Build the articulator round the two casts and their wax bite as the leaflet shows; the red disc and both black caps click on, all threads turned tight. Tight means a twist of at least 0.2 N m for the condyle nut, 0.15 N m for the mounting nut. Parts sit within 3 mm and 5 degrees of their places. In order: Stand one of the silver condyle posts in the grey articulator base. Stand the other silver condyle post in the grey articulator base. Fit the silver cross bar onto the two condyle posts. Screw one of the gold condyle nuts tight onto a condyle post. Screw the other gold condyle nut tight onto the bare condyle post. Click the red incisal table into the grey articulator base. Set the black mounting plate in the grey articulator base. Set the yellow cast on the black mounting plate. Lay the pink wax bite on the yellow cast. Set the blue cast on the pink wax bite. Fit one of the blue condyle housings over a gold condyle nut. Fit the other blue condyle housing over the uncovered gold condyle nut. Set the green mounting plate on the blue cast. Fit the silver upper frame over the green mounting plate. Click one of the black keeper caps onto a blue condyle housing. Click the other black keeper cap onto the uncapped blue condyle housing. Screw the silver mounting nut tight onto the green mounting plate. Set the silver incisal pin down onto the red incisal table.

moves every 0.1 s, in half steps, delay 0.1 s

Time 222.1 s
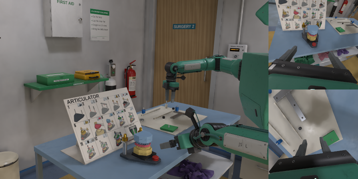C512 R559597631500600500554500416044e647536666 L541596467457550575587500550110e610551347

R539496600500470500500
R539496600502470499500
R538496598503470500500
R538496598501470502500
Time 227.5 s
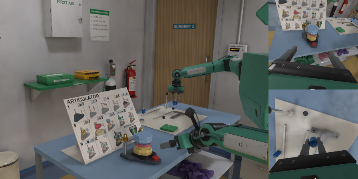C512 R575614680500600501598500480025e665536665 L541597467457550575587500550110e610552347

R456488404497482500500
R455488402498484501500
R456486404500484500500
R456486404500482500500
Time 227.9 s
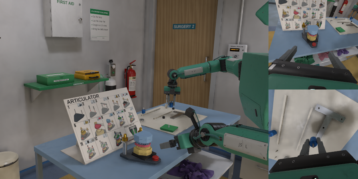C512 R565611659500600500600500493025e657536666 L541596467457550575587500550110e610552347

R456488404500482500500e438500500 Le498504501
R456486404500484500500e432496497
R454484405498484501500e429496494
R456488404498482501500
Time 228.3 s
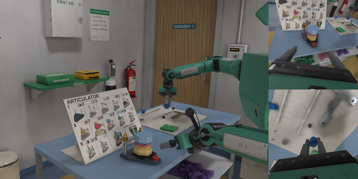C512 R556609641500600501600500505025e643537665 L541597467457550575587500550110e610552347

R456488404500482500500
R457488403500484500500
R456486404500484500500
R456486404500482500500e413494474
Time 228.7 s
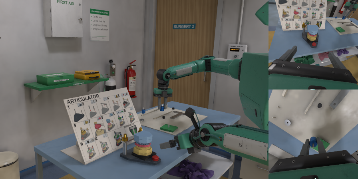C512 R546607620500600501598500518025e626537663 L541597467457550575587500550110e610552347

R456486404498482501500e412492467
R456486404498484501500e414496463
R457488405500484500500e411496455
R457488405500482500500e412496450
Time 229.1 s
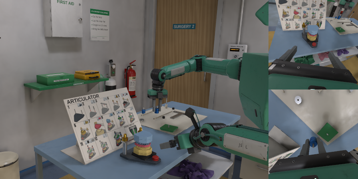C512 R534604596500600500595499532025e607536656 L541597467457550575587500550110e610552347

R456486404498482501500e417496446
R456486404498482501500
R455486407501484502500
R457488405501484502500
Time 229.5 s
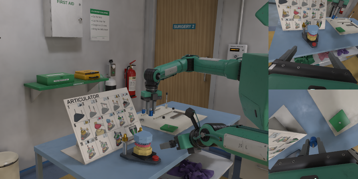C512 R524601575501600500589499545025e589535644 L541597466457550575587500550110e610552347

R457488405500482500500
R457486405498482501500
R457486405498484501500
R458488407500484500500e441492414
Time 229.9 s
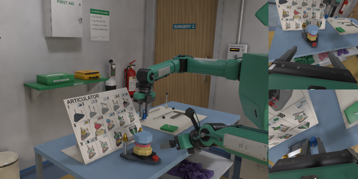C512 R513599554501600500583499556025e573535628 L541597466457550575587500550110e610552347

R458488407501482502500
R455488407500482503500
R457490405498484501500
R458490407498484501500
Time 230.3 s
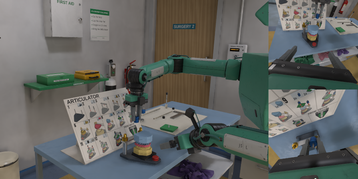C512 R503597532501600501575499566025e561533608 L541597466457550575587500550110e610552347

R459492411498484501500
R462494419500484503500
R472504441501488502500
R483512463500494500500
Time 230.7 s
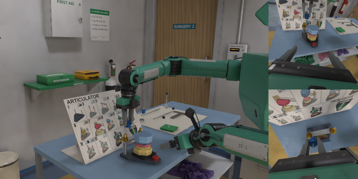C512 R494596513501600501566499575025e554534587 L541597466457550575587500550110e610552347

R492510486498496501500
hold
hold
hold
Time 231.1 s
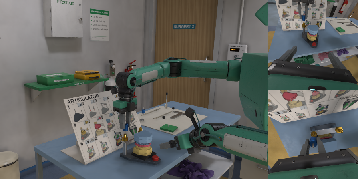C512 R492598510500600500564499577025e552535581 L541597466457550575587500550110e610552347

hold
hold
R502498503
R503498505
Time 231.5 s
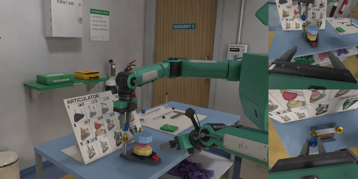C512 R492598510500600500564499577025e552535581 L541597466457550575587500550110e610552347

hold
hold
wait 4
R501512504
R500524507
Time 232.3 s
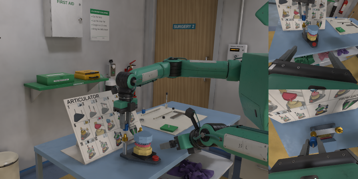C512 R492598510500600500564499577025e552535581 L541597466457550575587500550110e610552347

R500524507
R501518504498502501500
R502516503
R502518503
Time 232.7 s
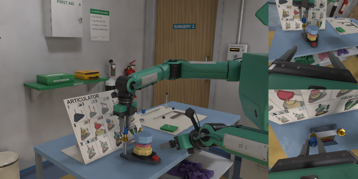C512 R492603511500600500565500576025e552538581 L541597466457550575587500550110e610552347

R501518502
R503516500
R504508502
hold
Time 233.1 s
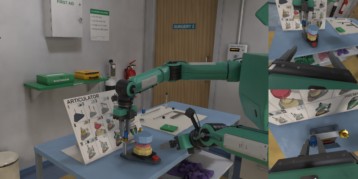C512 R492608511500600500565500576025e553541581 L541597466457550575587500550110e610552347

hold
R501500502500500500513
hold
hold
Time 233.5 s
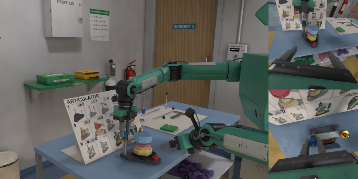C512 R492608511500600500565500576033e553541581 L541597466457550575587500550110e610552347

hold
hold
hold
R504468502
R503440505500500500506
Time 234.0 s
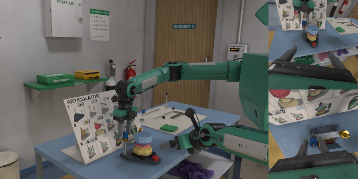C512 R492607511500600500565500576038e553541581 L541597466457550575587500550110e610552347

R511430519
R524436540
R535458566
R546482588
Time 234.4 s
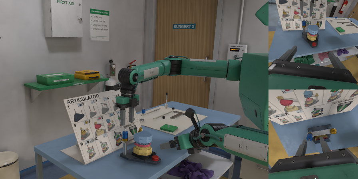C512 R495593517500600500565500576044e554534587 L541597466457550575587500550110e610552347

R548492598
R547492599
R544492599e543490587
R541492599 Le496498501
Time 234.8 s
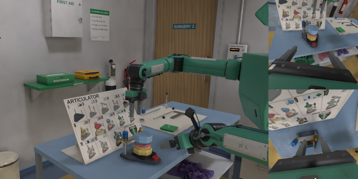C512 R505591538500600500565500576044e561532609 L541597466457550575587500550110e610552347

R539492600
R537492604
R536494605
R532492603
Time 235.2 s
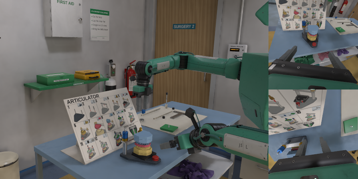C512 R512590557500600500565500576044e573530628 L541597466457550575587500550110e610551347

R529494602
R526498605
R523506604
R520516604
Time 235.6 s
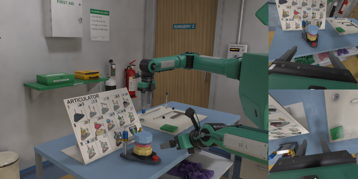C512 R518589580500600500565500576044e587530642 L541596466457550575587500550110e610551347

R517522603
R516526602
R513526601e551506530
R510524603
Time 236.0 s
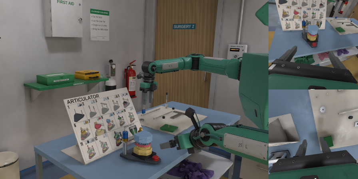C512 R522595605500600499565500576044e601534652 L541596467457550575587500550110e610551347

R508522605
R506524601
R502524602
R500524603
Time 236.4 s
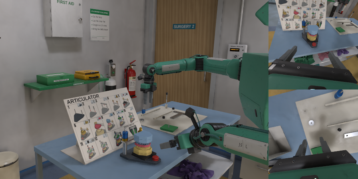C512 R523601628500600499565500576044e610535657 L541596467457550575587500550110e610551347

R499524602
R496524601e504502502
R493522601
R491520600
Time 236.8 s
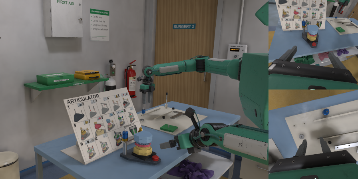C512 R522606651500600499565500576044e614537658 L541596467457550575587500550110e610551347

R490522596
R490524586
R491526563
R495526538
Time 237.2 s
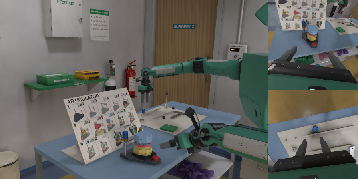C512 R520612672501600499565500576044e611539657 L541596467457550575587500550110e610551347

R498514514
R501502502
hold
hold
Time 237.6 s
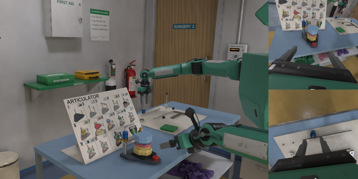C512 R519615675500600500565500576044e608541656 L541596467457550575587500550110e610551347

R502498499
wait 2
R502498496
hold
R500496497
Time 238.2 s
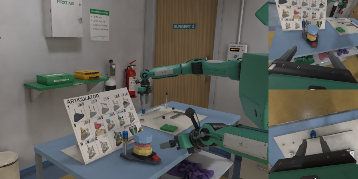C512 R519615675500600500565500576044e608541656 L541596467457550575587500550110e610551347

hold
hold
R500516503
R499532506
R498536504
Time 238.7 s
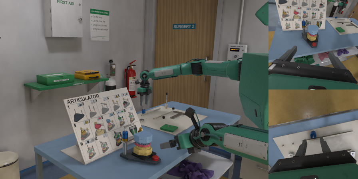C512 R519616675500600500565500576044e608542656 L541596467457550575587500550110e610551347

R498532501
R502530499
R503528498
R502528499
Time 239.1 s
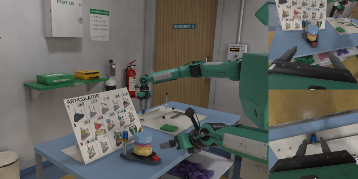C512 R518625676500600500565500576044e606545654 L541596467457550575587500550110e610551347

R502524499
R502514499
hold
hold
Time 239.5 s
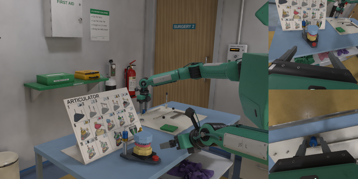C512 R518630676500600500565500576044e604548653 L541596467457550575587500550110e610551347

R503496498501498502460
R503498498501498502460
R503498500500500500460
R502498499500500500475
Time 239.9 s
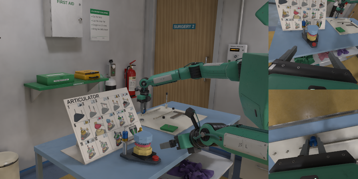C512 R518630675500600500564500577025e605548654 L541596467457550575587500550110e610551347

R502498499
hold
hold
R503468493
R503440483
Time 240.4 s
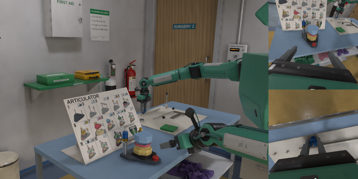C512 R518630676500600500564500577024e605548654 L541596467457550575587500550110e610551347

R508434453e517468513
R513444422e519470513
R515454403e520478510
R513460397e509484506
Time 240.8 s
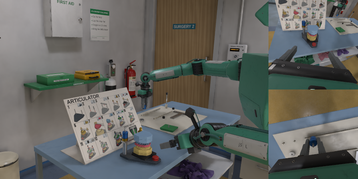C512 R519618666499600501564500577024e610541657 L541596467457550575587500550110e610552347

R510464394
R509466393
R506464392
R506464392
